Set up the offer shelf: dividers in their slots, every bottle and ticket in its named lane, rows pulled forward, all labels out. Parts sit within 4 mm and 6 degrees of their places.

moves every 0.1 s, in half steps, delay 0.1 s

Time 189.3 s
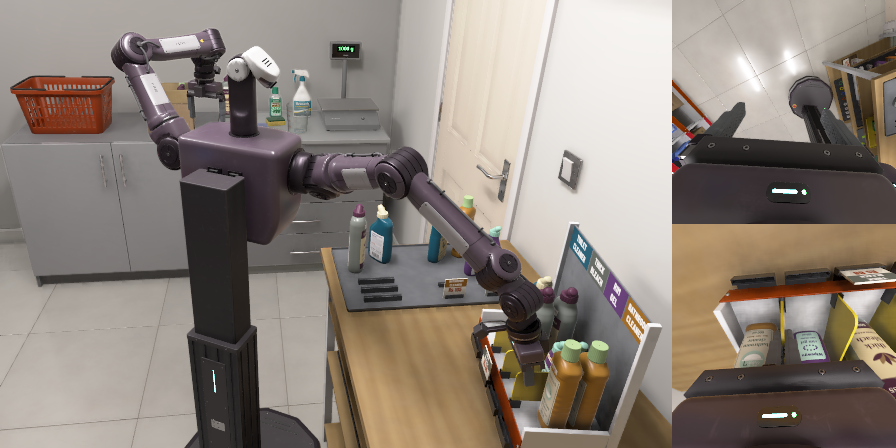C527 R612711477526597500502500600003e538610525 L392642715500600500593500464110e357575649

R498510500
R498510500
R498508500
R496508498
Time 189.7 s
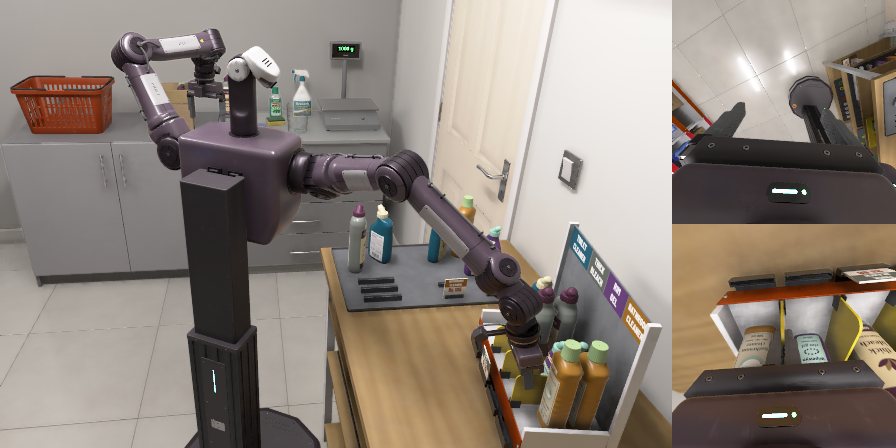C527 R612714477525597500502500600003e538612525 L392642715500600500593500464110e357575649

R496510498
R498510500
R498508500
hold
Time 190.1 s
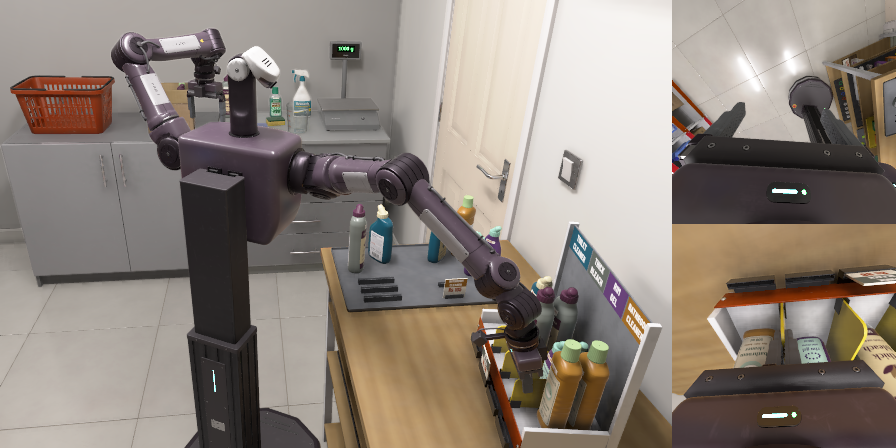C527 R612716477526597500502500600003e539614525 L392642715500600500593500464110e357575649

hold
R498498498
hold
hold
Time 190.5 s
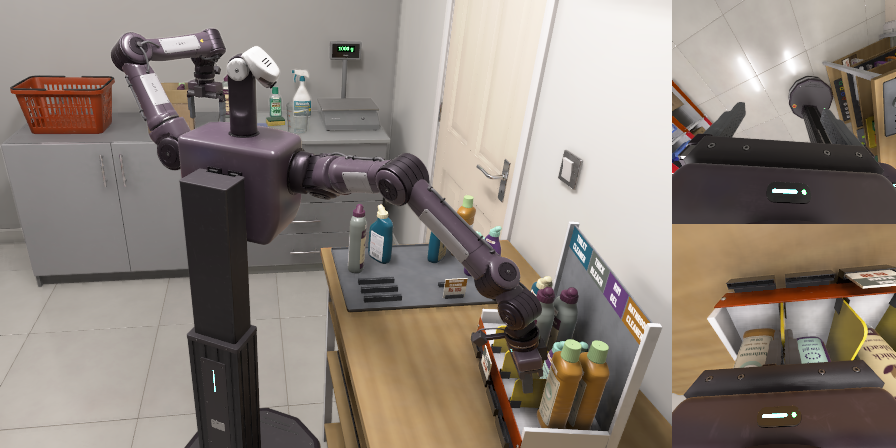C527 R612716477525597500502500600003e539614525 L392642715500600500593500464110e357575649

hold
R496498500500500500515
hold
hold
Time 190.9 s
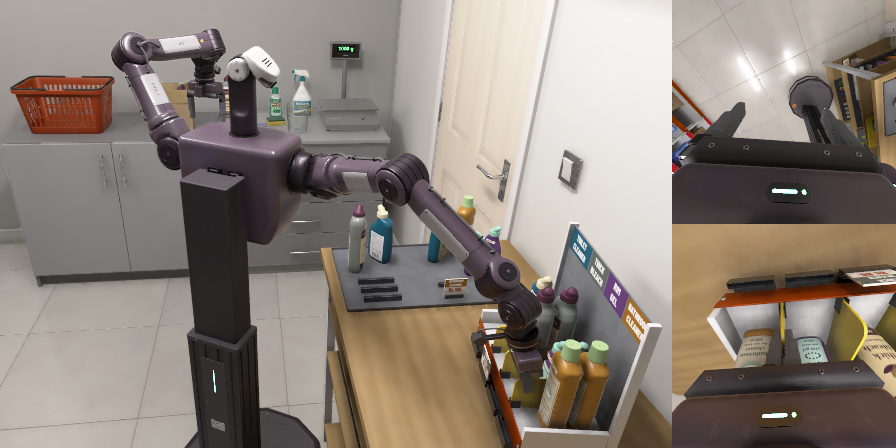C527 R612716477526597500502499600003e539614524 L392642715500600500593500464110e357575649

R498498498
hold
hold
hold
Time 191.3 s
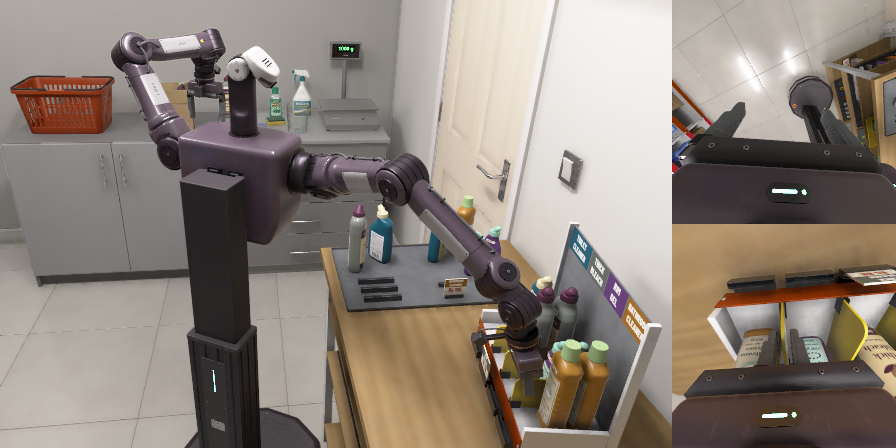C527 R612716477525597500502499600018e539614524 L392642715500600500593500464110e357575649

R498492500
R496480500
R496464500
R498450500
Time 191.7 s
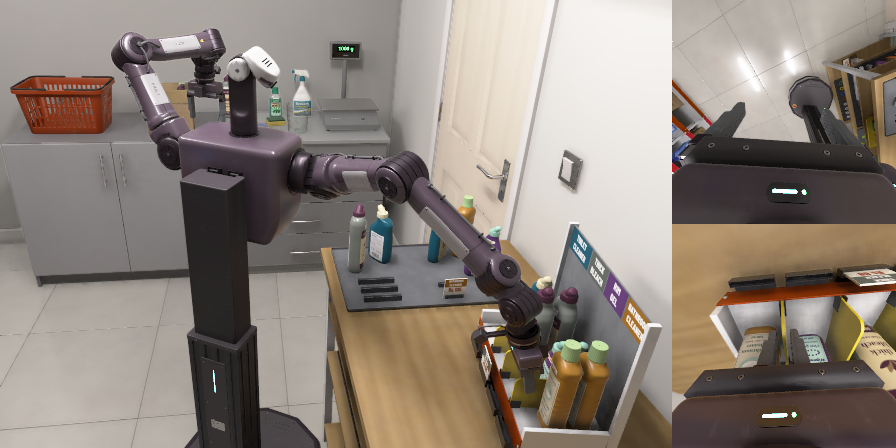C527 R612713477525597500502499600018e538612525 L392642715500600500593500464110e357575649

R496448502500496500500
R493456509500492502500
R490470521498484504500
R488484535499476506500
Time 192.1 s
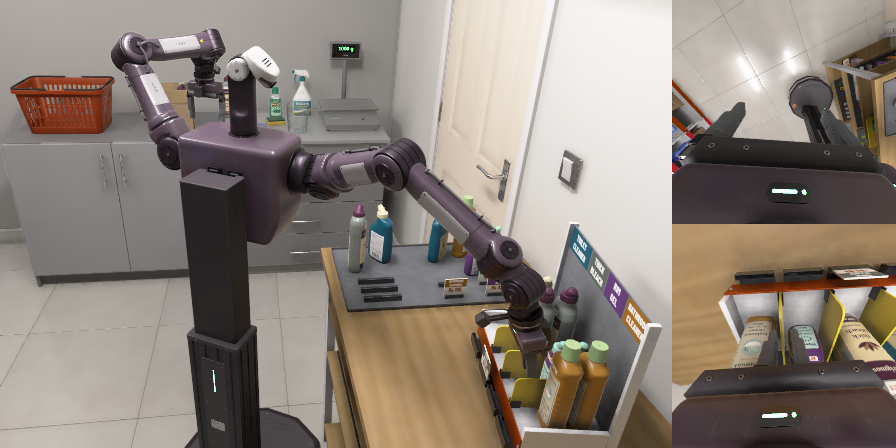C527 R611703478524597500498500600018e537606527 L392642715500600500593500464110e357575649

R485492548501470506500
R481492552500464504500
R480492554498462504500
R480492554498464504500
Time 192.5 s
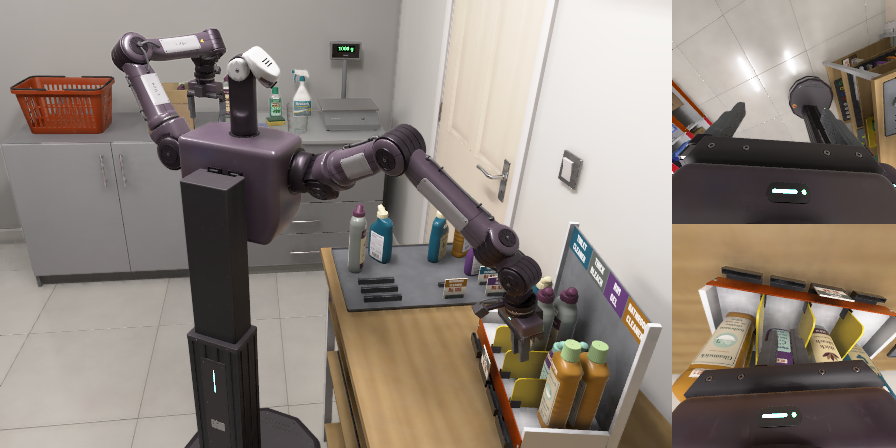C527 R608702489520598505473500596018e536599531 L392642715500600500593500464110e357575649

R482492554500464504500e505472530
R482492554500462504500
R484494556500462502500
R484494554498464502500
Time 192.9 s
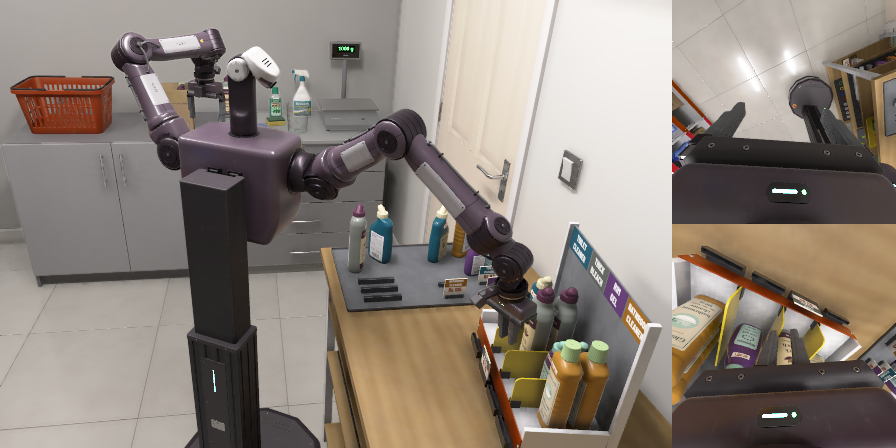C527 R605700500515598509450500587018e537593537 L392642715500600500593500464110e357576649

R483494552498464502500
R487494554498464502500
R491496553500464502500
R493498551500462502500
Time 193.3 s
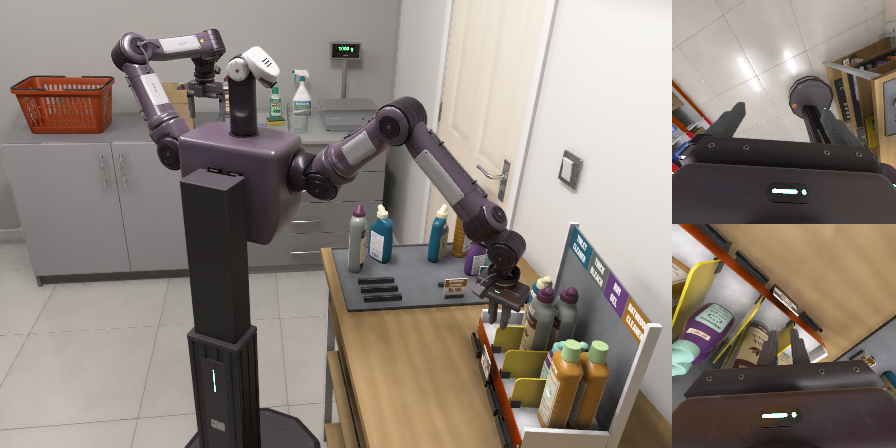C527 R602699514510599511426500567018e538587544 L392642715500600500593500464110e357576649

R495502551498462500500
R499502550498464500500
R503502550498464502500
R505504550498464502500
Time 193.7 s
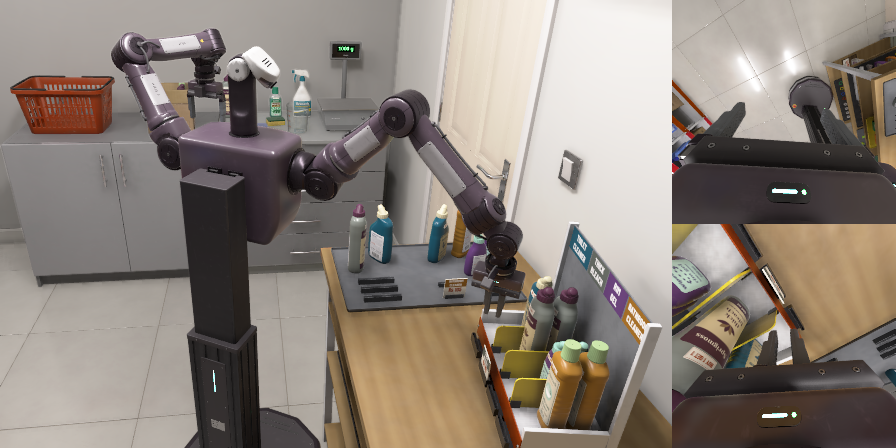C527 R602700525506599512410500543018e540585550 L392642715500600500593500464110e357576648

R507506550498464500500
R507506550498462500500e522500536
R509508547498462500500e522502538
R511508547498464500500
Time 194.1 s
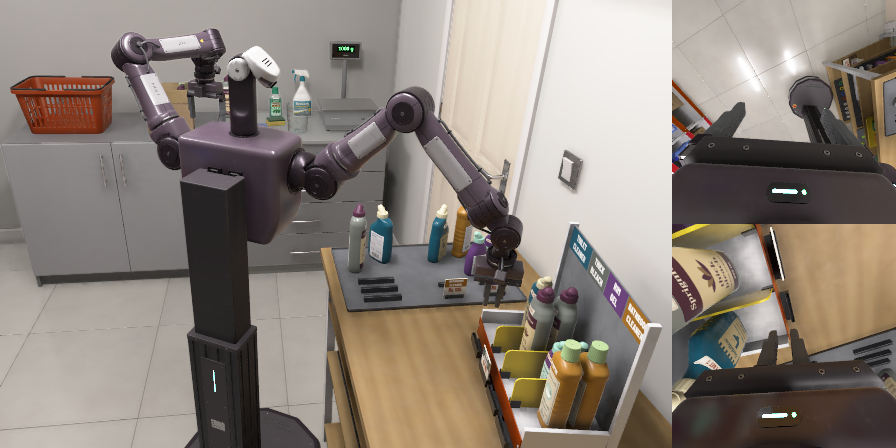C527 R604701536502599511401500516018e544584558 L392642715500600500593500464110e357575648

R511508549498464500500
R513506549498464498500
R513506547500464498500
R513508547500462500500
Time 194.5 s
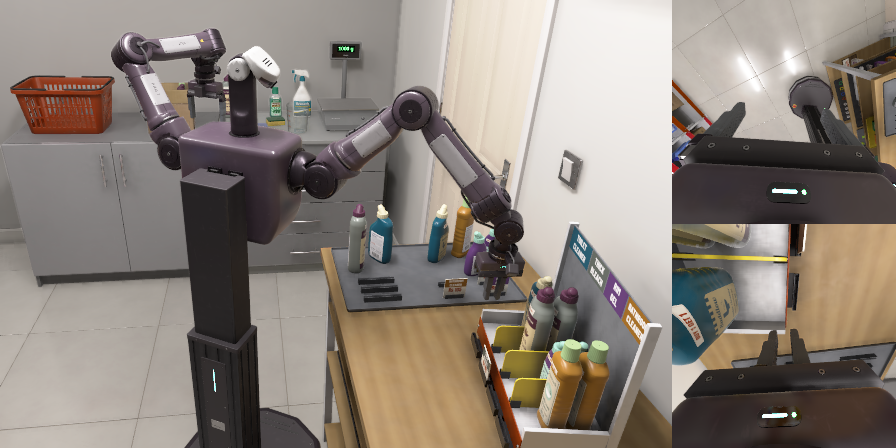C527 R608704547499600509401500488018e548585565 L392642715500600500593500464110e357575648

R513508549498462500500
R513508549498464498500
R515508547498464498500
R515508547498464498500
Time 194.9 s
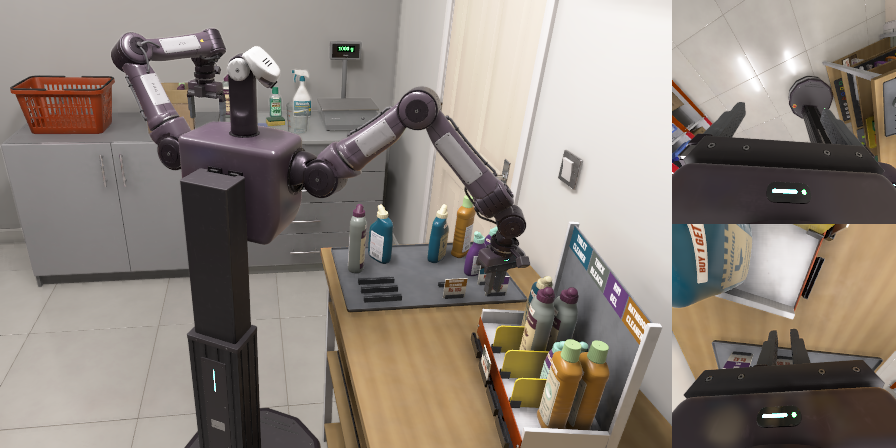C527 R611706558497600507408500460018e551587571 L392642715500600500593500464110e357575648

R515508547498464498500e516512539
R515508545498464498500e514514539
R515508545500462498500e514514535
R515508547500464498500
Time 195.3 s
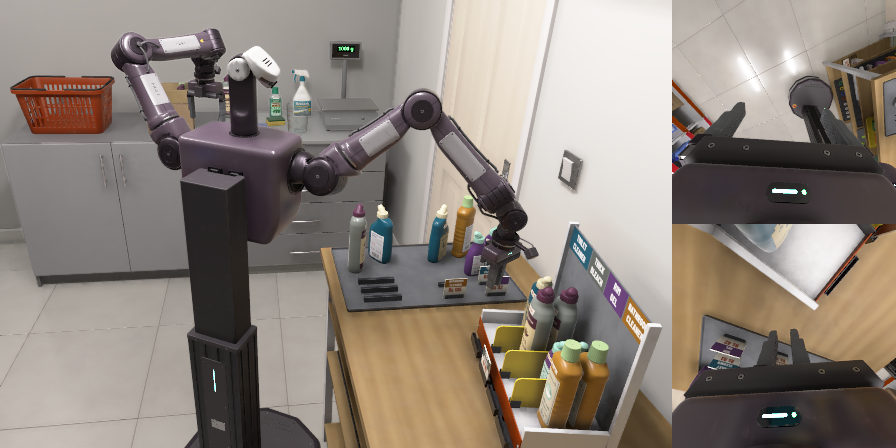C527 R615708569496600504423499436018e555589579 L392642715500600500593500464110e357576648

R517508545500464498500
R515508545500464498500
R517508545498464496500
R519508544498462496500
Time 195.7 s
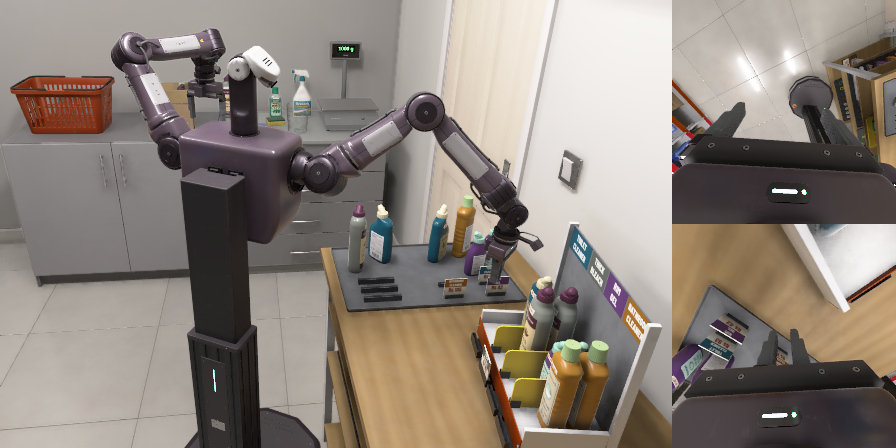C527 R619710579496600503444500417018e557593586 L392642715500600500593500464110e356575648

R519508544500462498500
R517510545500464498500
R517510545500464498500
R519510544500464496500
